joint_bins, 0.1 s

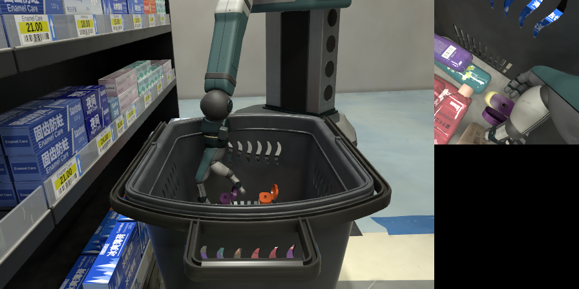R joints -24 102 47 21 76, 582 272 211, -24 53 -81, 59 -59 -56, 72, tips 16 3 125, 21 91 126, 4 90 125. Torso joints 351. Camera 1119 862 648, -62 -71 -34, -74 67 -5

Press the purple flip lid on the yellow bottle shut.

128 127 129 128 128 176 128 127 128 128 127 128 128 127 128 128
